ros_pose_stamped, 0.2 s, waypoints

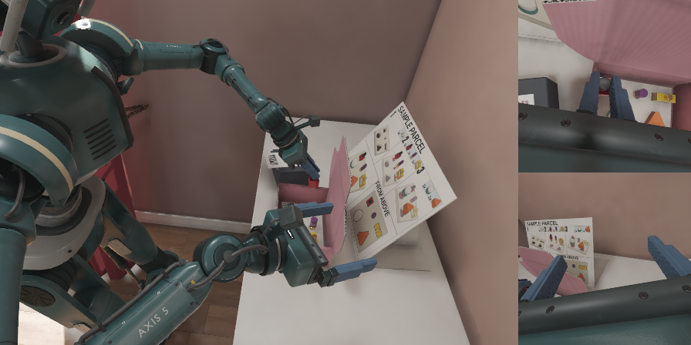R 557 -250 339, 92 34 -17, 35 -94 0, 110. L 598 137 142, 64 -10 -76, -17 -99 -1, 15. Base. Camera 390 -603 764, 5 76 -65, 100 -3 5
right_pose: {position: {x: 0.5566, y: -0.2503, z: 0.3387}, orientation: {x: -0.752, y: -0.137, z: -0.635, w: 0.112}}
right_gripper: {position: 0.1100}
left_pose: {position: {x: 0.5976, y: 0.1369, z: 0.1418}, orientation: {x: 0.934, y: -0.080, z: 0.346, w: 0.026}}
left_gripper: {position: 0.0146}
base: {forward: 0.0000, left: 0.0000, turn_left: 0.000}

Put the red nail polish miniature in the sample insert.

right_pose: {position: {x: 0.5566, y: -0.2504, z: 0.3388}, orientation: {x: -0.752, y: -0.137, z: -0.635, w: 0.113}}
left_pose: {position: {x: 0.6017, y: 0.1062, z: 0.1222}, orientation: {x: 0.932, y: -0.108, z: 0.345, w: 0.036}}
left_gripper: {position: 0.0078}
